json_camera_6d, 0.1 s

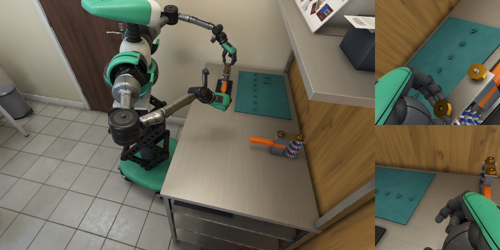R 173 -118 981, 14 8 99, 98 15 -15, 27, tips 15 17 124, 15 76 126, 6 43 74, -10 40 66, -21 39 59. L 273 -414 1308, 1 70 71, -86 -35 36, 21, tips 16 -27 124, 24 -64 125, 6 -63 125, -10 -43 56, -22 -42 51. Base. Camera 815, -1 -70 -71
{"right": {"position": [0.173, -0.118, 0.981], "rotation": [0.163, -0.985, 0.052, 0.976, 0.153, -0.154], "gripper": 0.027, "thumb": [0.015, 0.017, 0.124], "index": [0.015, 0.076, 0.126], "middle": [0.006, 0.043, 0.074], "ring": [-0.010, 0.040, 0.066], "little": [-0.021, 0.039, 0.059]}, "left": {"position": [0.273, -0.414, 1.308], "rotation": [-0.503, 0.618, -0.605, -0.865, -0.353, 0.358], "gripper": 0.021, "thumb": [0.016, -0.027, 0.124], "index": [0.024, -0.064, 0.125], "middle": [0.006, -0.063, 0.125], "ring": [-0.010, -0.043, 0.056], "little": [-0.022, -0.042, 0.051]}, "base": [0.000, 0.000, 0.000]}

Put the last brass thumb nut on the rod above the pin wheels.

{"right": {"position": [0.173, -0.118, 0.981], "rotation": [0.163, -0.985, 0.052, 0.976, 0.153, -0.154], "gripper": 0.027, "thumb": [0.015, 0.017, 0.124], "index": [0.015, 0.076, 0.125], "middle": [0.006, 0.043, 0.074], "ring": [-0.010, 0.040, 0.066], "little": [-0.021, 0.039, 0.059]}, "left": {"position": [0.275, -0.414, 1.307], "rotation": [-0.798, 0.428, -0.423, -0.602, -0.560, 0.570], "gripper": 0.007, "thumb": [0.016, -0.046, 0.119], "index": [0.022, -0.056, 0.123], "middle": [0.006, -0.056, 0.123], "ring": [-0.010, -0.043, 0.056], "little": [-0.021, -0.041, 0.052]}, "base": [0.000, 0.000, 0.000]}
